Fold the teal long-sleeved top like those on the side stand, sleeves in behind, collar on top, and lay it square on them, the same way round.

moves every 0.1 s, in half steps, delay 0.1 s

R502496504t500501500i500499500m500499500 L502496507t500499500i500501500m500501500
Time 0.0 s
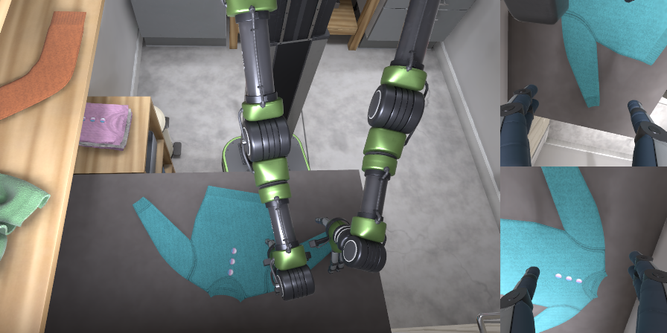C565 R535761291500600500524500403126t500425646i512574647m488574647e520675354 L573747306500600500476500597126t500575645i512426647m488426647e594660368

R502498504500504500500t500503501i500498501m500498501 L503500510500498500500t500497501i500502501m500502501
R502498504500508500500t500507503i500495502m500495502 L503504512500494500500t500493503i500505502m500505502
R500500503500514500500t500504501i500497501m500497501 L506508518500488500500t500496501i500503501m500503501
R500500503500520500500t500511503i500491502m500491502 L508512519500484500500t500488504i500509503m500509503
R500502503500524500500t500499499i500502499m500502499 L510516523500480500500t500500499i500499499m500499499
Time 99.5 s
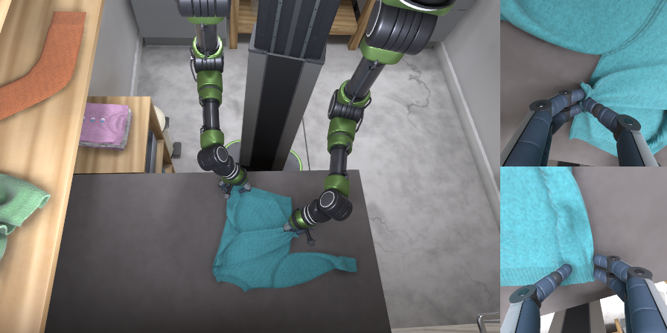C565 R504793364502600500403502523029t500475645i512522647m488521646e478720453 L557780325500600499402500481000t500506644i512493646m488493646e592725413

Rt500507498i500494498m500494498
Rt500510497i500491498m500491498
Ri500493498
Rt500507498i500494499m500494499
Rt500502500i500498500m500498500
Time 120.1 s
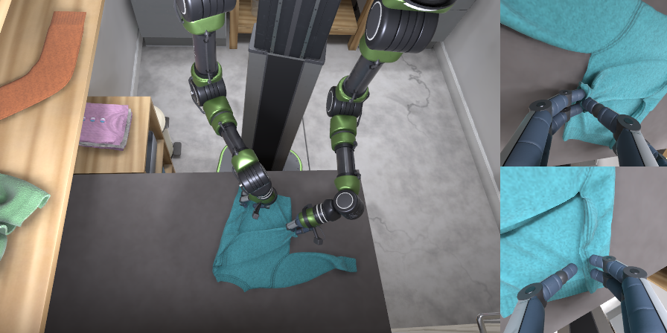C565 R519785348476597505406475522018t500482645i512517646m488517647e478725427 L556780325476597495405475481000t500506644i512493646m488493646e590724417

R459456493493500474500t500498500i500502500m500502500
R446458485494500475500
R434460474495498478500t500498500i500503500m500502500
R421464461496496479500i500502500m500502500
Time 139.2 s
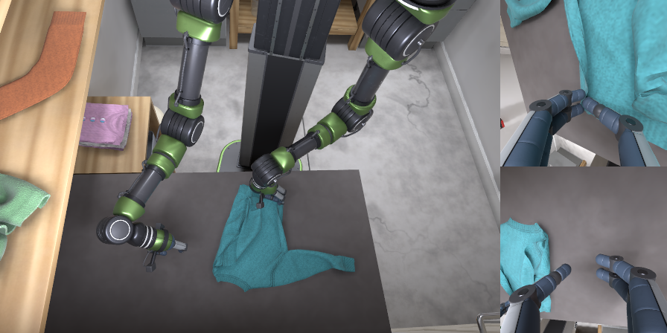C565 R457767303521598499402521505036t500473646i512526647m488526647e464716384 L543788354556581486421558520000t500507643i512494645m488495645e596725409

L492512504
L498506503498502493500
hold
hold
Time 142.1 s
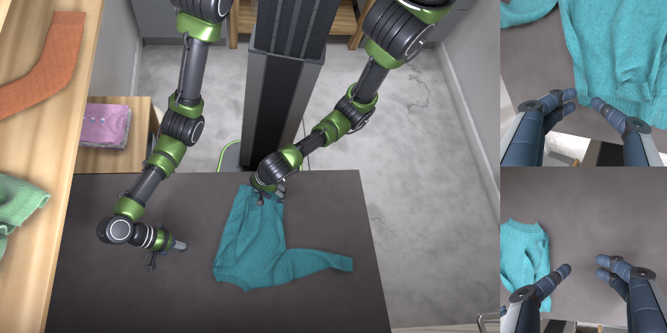C565 R457767303521598499402521505036t500473646i512526647m488526647e464716384 L538781354539591489412540524021t500519646i512481646m488481647e598725411

L516494492501498506500t500501500
L531488484503496512500t500502500i500498500m500498500
L552480470505494519500
L565474460507494526500t500503500i500497500m500497500
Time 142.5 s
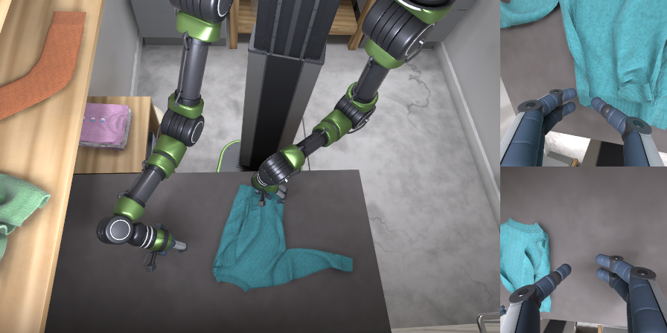C565 R457767303521598499402521505036t500473646i512526647m488526647e464716384 L540780353537592490411538523022t500520646i512481646m488481647e599725412

L582470448506494531500
L592470438507492533500t500503500i500497500m500497500
L601476430505492529500
L607482426504492524500t500502500i500498500
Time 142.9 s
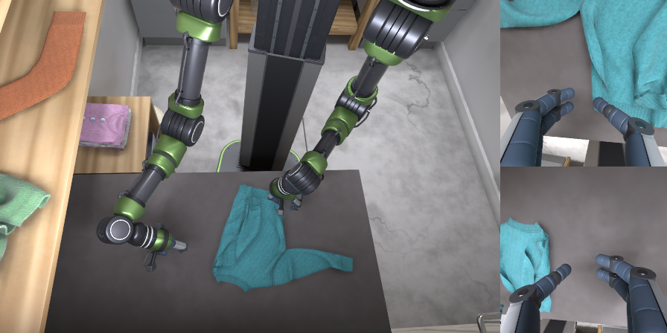C565 R457767303521598499402521505036t500473646i512526647m488526647e464716384 L553776344520598496404521521028t500523646i512478646m488478647e597724420

L607490422502492520500
L607496422502492517500t500501500i500499500m500499500
L607498419502492514500
L609500420501492511500t500501500i500499500m500498500
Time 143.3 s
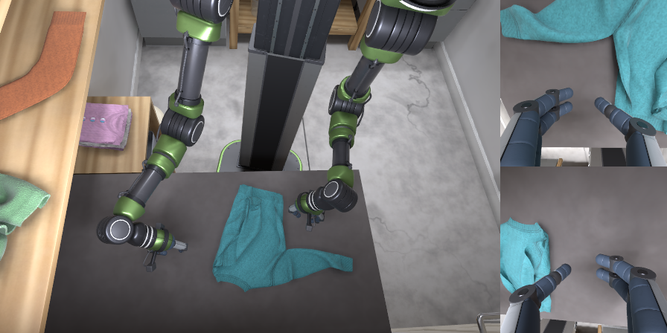C565 R457767303521598499402521505036t500473646i512526647m488526647e464716384 L567774333510599498402510517031t500525646i512476646m488477647e592725417

L607500419503492510500i500499500m500499500
L607500419501492508500t500501500i500498500m500499500
L606502418501494508500i500499500
L602502420501494506500t500501500i500499500m500499500
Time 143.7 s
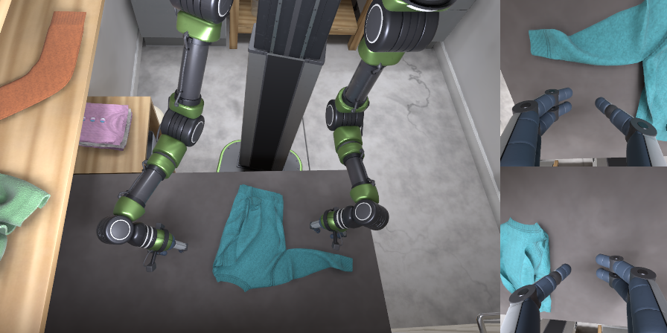C565 R457767303521598499402521505036t500473646i512526647m488526647e464716384 L585775319503600500401503513034t500526646i512475647m488475647e590725401

L593504423499494504500
L582504432
L567504444500496500500
L553502458
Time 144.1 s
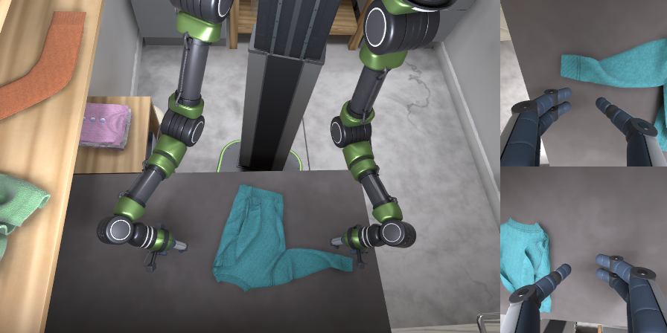C565 R457767303521598499402521505036t500473646i512526647m488526647e464716384 L598775308500600500401500510035t500527646i512475647m488475647e594724390

L534500473500498500500
L518500486
hold
hold
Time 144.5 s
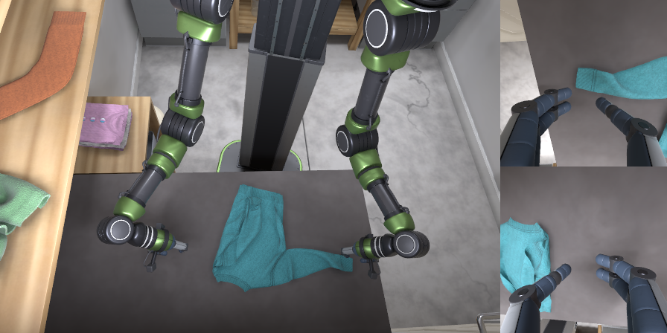C565 R457767303521598499402521505036t500473646i512526647m488526647e464716384 L605776303500600500400500509035t500527646i512475647m488474647e596723384

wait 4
L498498503
hold
hold
hold
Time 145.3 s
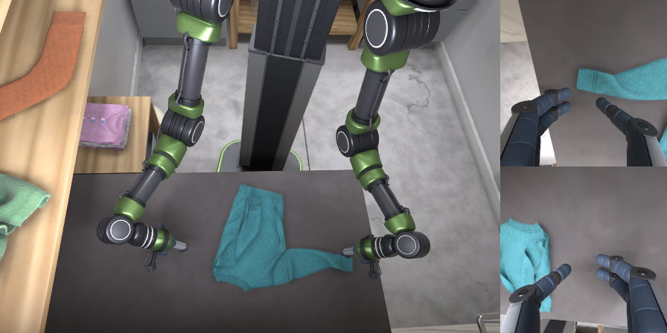C565 R457767303521598499402521505036t500473646i512526647m488526647e464716384 L605776302500600500400500509035t500527646i512475647m488474647e596723384

hold
L501516498500504500500t500499500i500501500m500501500
L502534494500510500500i500501500
L503554490500514500500t500496499i500503500m500504499
L504564485500518500500t500496500i500503500m500504500
